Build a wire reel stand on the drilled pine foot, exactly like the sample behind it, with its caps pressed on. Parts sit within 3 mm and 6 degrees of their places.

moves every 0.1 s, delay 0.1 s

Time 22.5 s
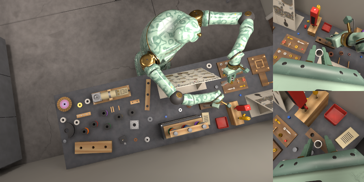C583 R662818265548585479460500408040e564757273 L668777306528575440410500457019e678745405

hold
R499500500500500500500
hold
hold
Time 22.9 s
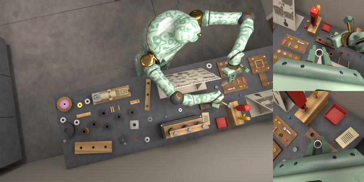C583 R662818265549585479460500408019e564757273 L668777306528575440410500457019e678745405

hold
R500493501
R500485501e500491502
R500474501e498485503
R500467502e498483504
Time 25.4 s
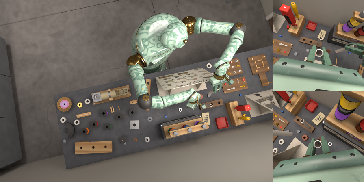C583 R605792260546584473449500414019e512736265 L638777285521575437405500469019e662745385

B489472472
B493483483
B497491491
B498489489
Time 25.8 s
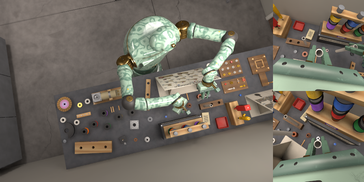C583 R584792252545584470443500418019e490736264 L619777275516575436403500475019e649745371

B496478480
B494467469
L493498498 B492459462
B491457460
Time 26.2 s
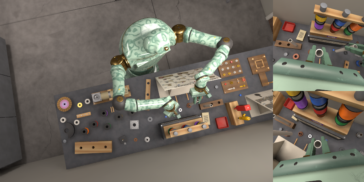C583 R564792243542584466437500422019e474736262 L601777264511575435401500483019e640745360

B491459462
B493465467
B495475476
B498487488
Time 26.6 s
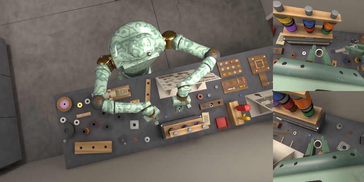C583 R532792233538584462429500429019e443736262 L571777250505575434400500493019e619745340

B499491491
B500482483
B500468472
B500458462
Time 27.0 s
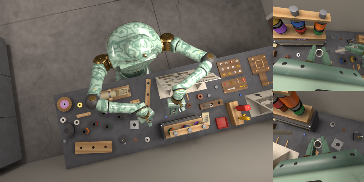C583 R521792230535585460426499433019e432736263 L561778245500575434400499498019e611745333

B499453457
B499454458
B500460464
B500471473
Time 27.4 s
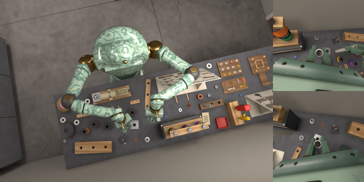C583 R482792220531584456418500442019e400736264 L523777230493575434401500510019e587745312

B500484485
B501489490
B504481482
B507467469
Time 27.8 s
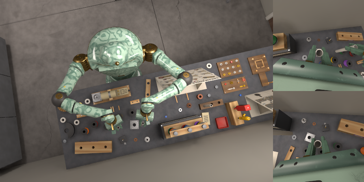C583 R469792218528584454416499446019e385736266 L510777226489575435401499515019e574745302

B509456459
B509452454
B508455457
B507463465
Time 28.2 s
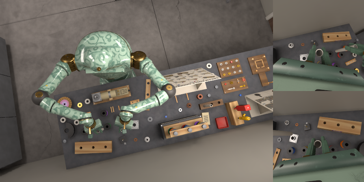C583 R430792210523584452409501458019e358736269 L472778213482575437404500528019e550745283

B505476478
hold
hold
hold
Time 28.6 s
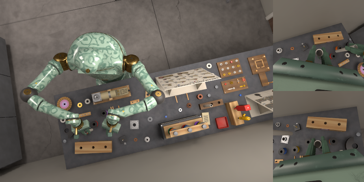C583 R414792210521584450407500462019e341736272 L456777210478575438406500533019e533745273

hold
R497500500
hold
hold
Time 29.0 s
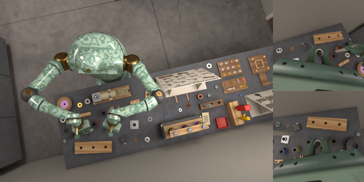C583 R414792210520584450407500463019e341736272 L456777210478575438406500533019e533745273

hold
hold
R496503492499501499500
R494506482497501499500
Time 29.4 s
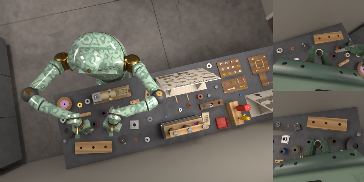C583 R414792209520584450407500463019e341736272 L457777210478575438406500533019e534745274

R491509473496502499500
R488510468495503498500
R487511466494503498500
R487511466494502498500
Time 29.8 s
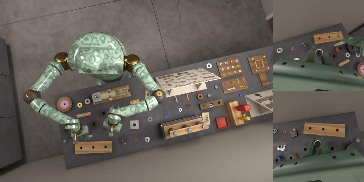C583 R410797197520581445406500466019e341741269 L457777210478575438406500533019e534745274

R490510472495502498500e503511494
R492508478496502499500e503507495
R495504487e502507497
R497503494
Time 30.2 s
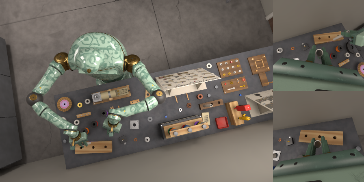C583 R406801185520577440405500468019e342747267 L457778210478575438406500533019e534745273

hold
R500500500
hold
hold
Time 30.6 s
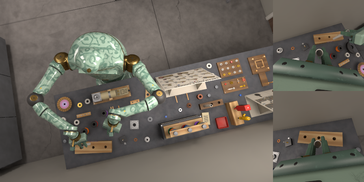C583 R406802184520577439405500468019e342749266 L457777210478575438406500533019e534745274

hold
R505505495498500499500
R511510487497500498500
R513512484497501499500
R511511485496501499500
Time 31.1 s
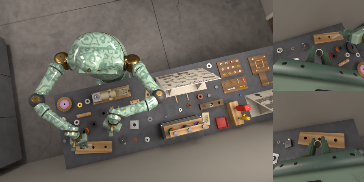C583 R408805182521575438405500468019e344751264 L457777210478575438406500533019e533745274

R506509492
R502506498
R499502501
R499501502
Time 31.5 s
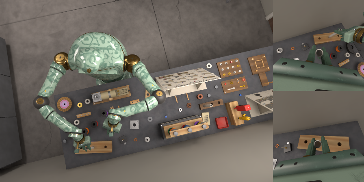C583 R411809177521573435405500469019e348755262 L457777210478575438406500533019e534745274

R500501498503500501500
R502502494507500502500
R503503492508500503500
R503503492508500503500
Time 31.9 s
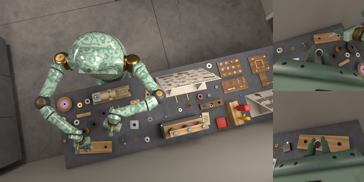C583 R411810176520577439405500469019e351755261 L457777210478575438406500533019e534745274

R503503492507500503500
R503504493507500502500
R502503496504500501500
hold
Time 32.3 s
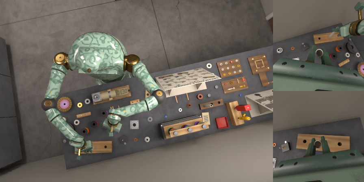C583 R413812173517584449405500469019e360759259 L457777210478575438406500533019e533745274

hold
R500503501
R500506500
R500508500e501500500
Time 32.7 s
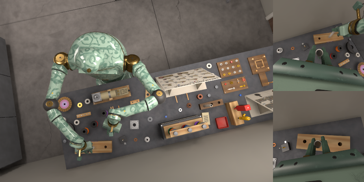C583 R413813172517585449405500469019e361759258 L457777210478575438406500533019e533745274

R499506500
R500503500
hold
hold
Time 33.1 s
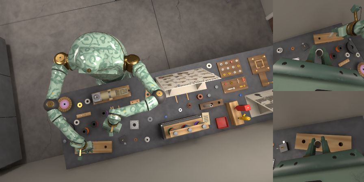C583 R413815172517585449405500469019e362760258 L457777210478575438406500533019e534745274

R500501500500500500521 L496508491
R500499501 L490517481
R498493506 L485526473
R495483513 L483530469500501500500
